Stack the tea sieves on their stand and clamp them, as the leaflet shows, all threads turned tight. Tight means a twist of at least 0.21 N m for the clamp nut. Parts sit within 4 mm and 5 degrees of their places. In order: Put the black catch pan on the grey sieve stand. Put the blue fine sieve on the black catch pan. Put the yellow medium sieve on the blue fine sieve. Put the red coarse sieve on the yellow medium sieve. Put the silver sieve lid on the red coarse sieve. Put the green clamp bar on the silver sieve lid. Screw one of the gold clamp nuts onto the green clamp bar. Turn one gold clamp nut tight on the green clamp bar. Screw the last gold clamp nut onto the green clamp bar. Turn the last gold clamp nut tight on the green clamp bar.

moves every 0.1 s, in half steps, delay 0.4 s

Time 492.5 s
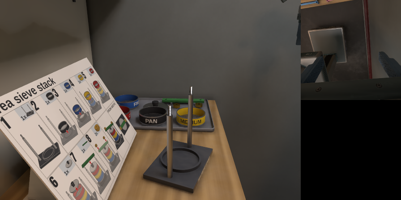C519 R631527452500600499520501598110e674448378

hold
B504500501
B514500502
B528500504
B541500506
B551500508
B559501509
B563501510
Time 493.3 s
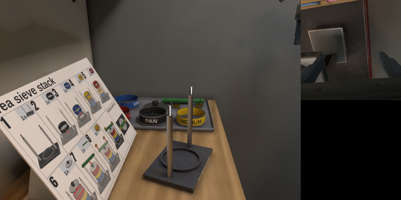C519 R626527452500600499520501598110e669448379

B564501509
B561500507
B555500507
B545500507
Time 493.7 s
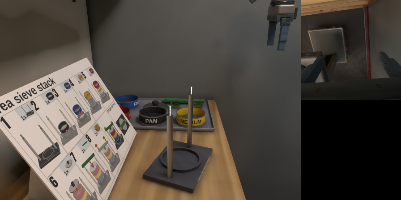C519 R600527455500600499517501598110e645448383

B533500506
B520500503
hold
hold
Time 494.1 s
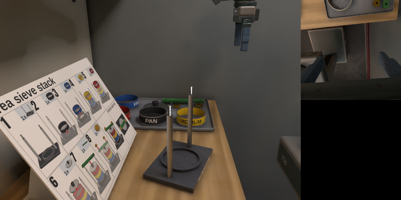C519 R575527458500600499515501599110e622448387

hold
hold
hold
hold
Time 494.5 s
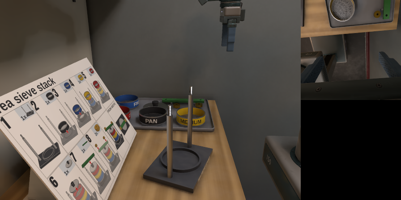C519 R569527458500600499515501599110e617448387

hold
R498498501
R492494502504498500500
R484486505508496498500e484498489
R474480507511494498500e468496482
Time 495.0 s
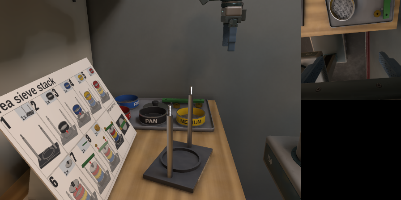C519 R570527459500600499515501599110e617448387

R461476509514490496500e457496479
R452474513516488495500e450496479
R440478513516486492500
R428484513518482491500e429502482
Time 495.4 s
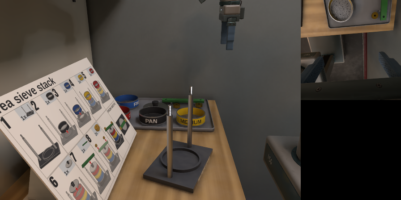C519 R567524459501600504512496599110e614448385

R418494515517480490500e424508490
R412508516514478489500e417514501
R404528518509476488500e411520511
R398546517504476488500e409524524
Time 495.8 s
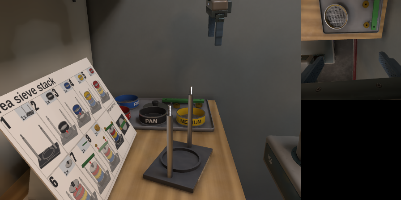C519 R554520462505599517501483599110e600448381

R402564519501476490500e412530536
R404582518496474493500e418536547
R412594516491476493500e426542556
R419602513486478497500e437546566
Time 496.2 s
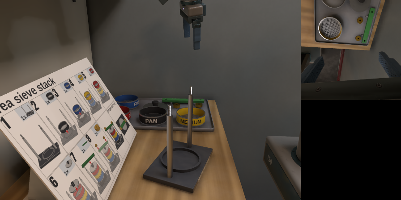C519 R535524466510596525483477596110e582452383

R427604511484480500500e447546571
R438602509481482504500e460546573
R446594507484484508500e472544570
R455584503482488509500e481542565
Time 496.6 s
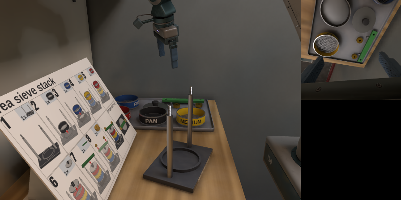C519 R516543469511597521466484593110e565460395

R463570501485492509500e488538558
R469556500486494508500e495532550
R477540500489494509500e498524539
R484526500492496507500e499516526
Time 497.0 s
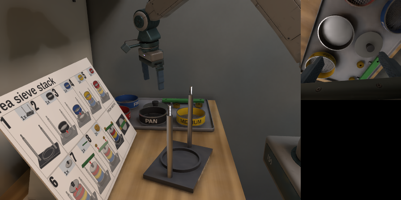C519 R504563471506599509456495589110e558470410

R493514500
R497506499498500501500
hold
R500500500
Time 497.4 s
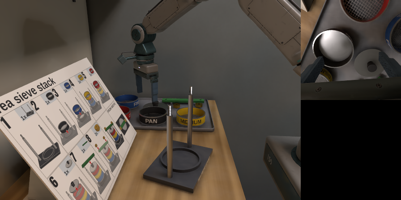C519 R499573471501600501452500588110e558476419

hold
hold
R501504502500500500460
R500522504498500501460
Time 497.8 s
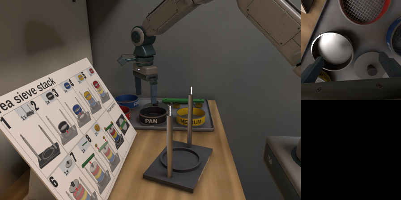C519 R499573471500600500452500588110e557476419

R501542509498500501460
R500554507500500500460
R499554503501500502462
R500548500
R503538501
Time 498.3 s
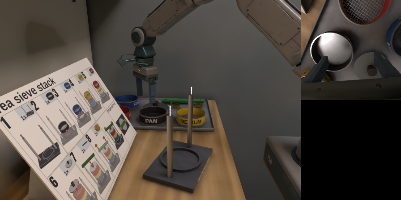C519 R499576472500600499452501588066e557478421

R500522500
hold
hold
R500500500500500500472
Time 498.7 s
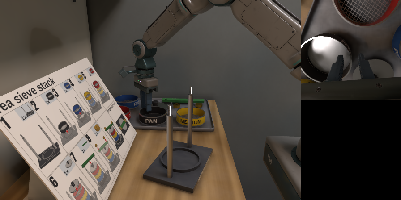C519 R499587472499600500452500588028e554482424

hold
hold
hold
hold
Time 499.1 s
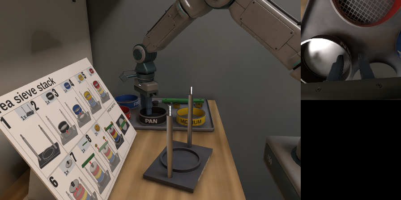C519 R498589472499600500452500588028e554483424

hold
R501478497
R501456490500498500500
R497444472500492500500
R493446450499488498500
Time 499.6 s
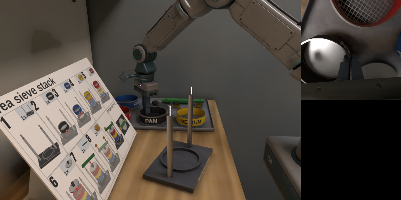C519 R498589472499600500452500588003e554483424

R492452428499482498500
R493458411500476500500
R496460404500474500500
R495458403500476500500
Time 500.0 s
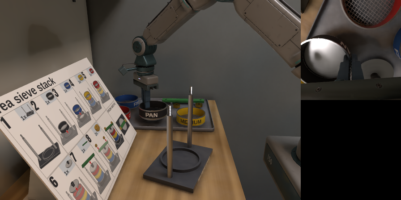C519 R498579467499600500448500586003e557477419

R498460403499476498500
R500464400499476498500
R505468399499478498500
R507468400500478500500
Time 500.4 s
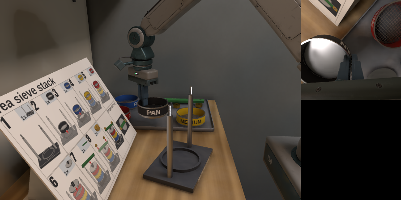C519 R496571448499600500434499575003e561467408

R510468401498478501500
R513472401497478499500
R514476407499478498500
R513480417500480500500
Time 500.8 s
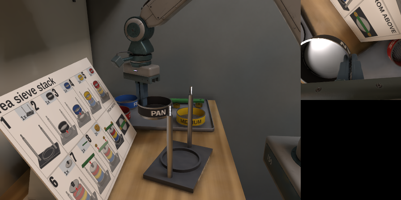C519 R497564427500600500422499563003e567460398

R511484437500484500500
R507488458499490498500
R504494476499494498500
R502498487
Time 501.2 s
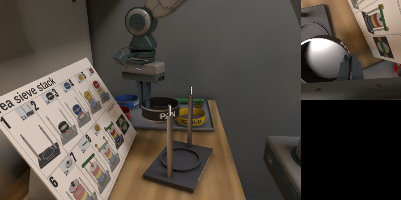C519 R500558407499600500413499550003e574455390

R501498495
hold
hold
R508516498
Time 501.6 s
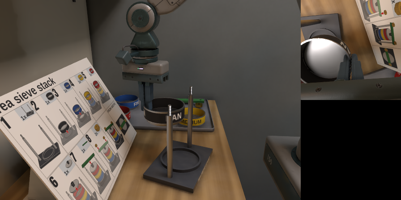C519 R501557401500600500411500545003e575454387

R516532495
R522540494500498500500
R524542493
R527546491
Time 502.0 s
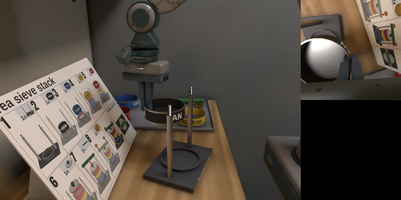C519 R501558401500600500411500546003e575454387

R529550487
R528542488
R522528489
R512514493
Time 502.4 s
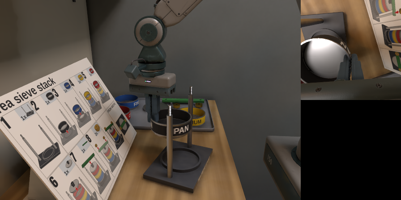C519 R506567399500600500411500545003e574455388

R507508496
hold
hold
R502498499500502500500
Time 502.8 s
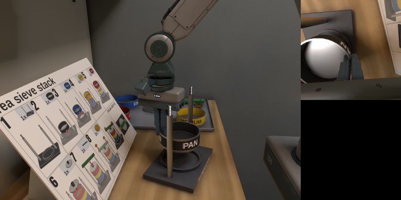C519 R511574397500600500411500545003e574455388

hold
hold
hold
R499510503
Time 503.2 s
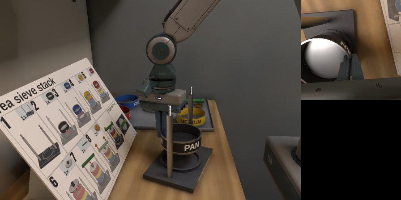C519 R511575396500600500411500545003e574455388

R499520503
R500528500
R500530500
R500528500
R500522500
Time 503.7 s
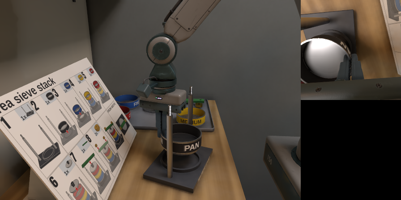C519 R511576397499600500411500545003e572456388

R500518500
R500514500
R500512500
R502508499
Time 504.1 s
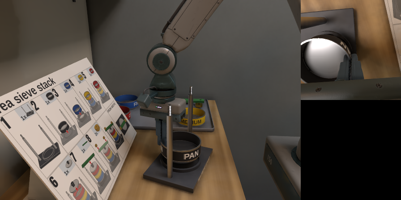C519 R511582397500600500411500545003e568458389

R502508499
R500506500
hold
hold
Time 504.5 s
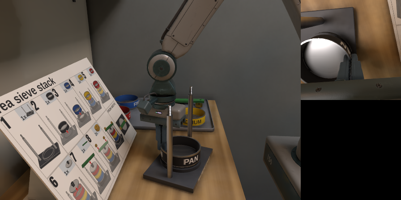C519 R511585397500600500411500545003e566459390

R500500500
hold
R500502500500500500525
hold
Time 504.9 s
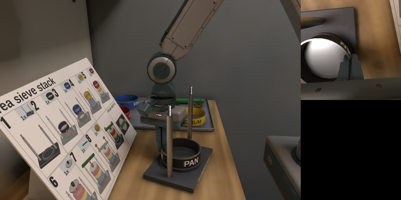C519 R511586397500600500411500545003e566459390

R500500500
hold
hold
hold
R500476504500504500500
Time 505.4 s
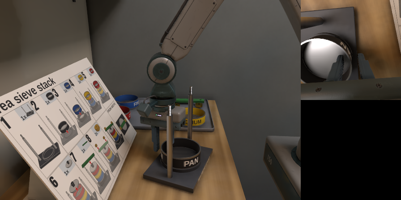C519 R511586397500600500411500545028e566459390

R501452509500510500500
R499444517500520500500
R498454527500532500500
R497470537500538500500
R497480542500538500500
R493490546501538497500
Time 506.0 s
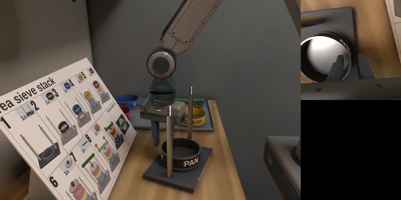C519 R511580398500600500413500550028e571456389

R490494550501540497500
R487496557500540500500
R485496565501538502500
R486500569500538500500
